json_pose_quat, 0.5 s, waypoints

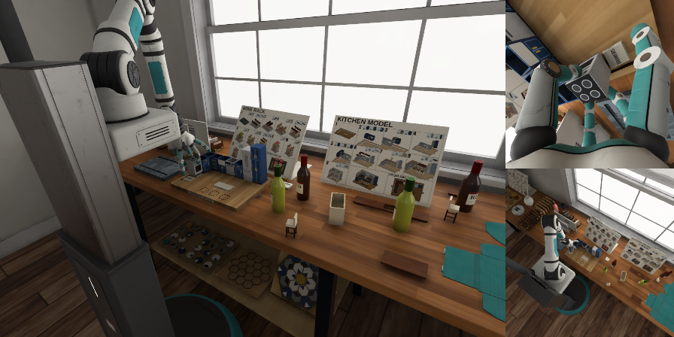R 436 196 96, 24 -11 -96, 0 99 -11, 49, tips 0 -33 147, 89 -29 145, 20 26 146, -19 26 147, -89 -29 145. Base. Camera -319 -726 614, 71 54 -45, 58 -81 -6
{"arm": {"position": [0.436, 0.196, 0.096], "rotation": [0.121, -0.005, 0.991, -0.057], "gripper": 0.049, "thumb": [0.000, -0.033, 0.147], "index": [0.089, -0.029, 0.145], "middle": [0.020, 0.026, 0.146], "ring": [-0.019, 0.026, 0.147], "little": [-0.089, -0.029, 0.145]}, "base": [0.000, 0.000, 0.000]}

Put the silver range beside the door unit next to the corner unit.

{"arm": {"position": [0.441, 0.196, 0.084], "gripper": 0.034, "thumb": [0.000, -0.018, 0.141], "middle": [0.020, 0.016, 0.144], "ring": [-0.019, 0.014, 0.143], "little": [-0.090, -0.029, 0.145]}}
